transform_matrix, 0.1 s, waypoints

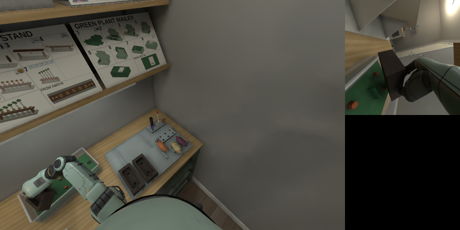R 515 608 148, 36 54 -76, -64 73 21, 0, tips 18 48 147, 35 69 150, 5 55 142, -14 52 67. Base. Camera 109 -21 933, 68 -19 -71, -27 -96 0
matrix: -0.674 -0.643 0.364 0.515 -0.410 0.735 0.540 0.608 -0.615 0.214 -0.759 0.148; gripper: 0.000; thumb: 0.018 0.048 0.147; index: 0.035 0.069 0.150; middle: 0.005 0.055 0.142; ring: -0.014 0.052 0.067
base: 0.000 0.000 0.000

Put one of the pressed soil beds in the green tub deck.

matrix: -0.678 -0.647 0.350 0.516 -0.363 0.708 0.606 0.605 -0.639 0.284 -0.715 0.149; thumb: 0.026 0.075 0.135; index: 0.026 0.046 0.139; middle: 0.007 0.052 0.142; ring: -0.013 0.051 0.068
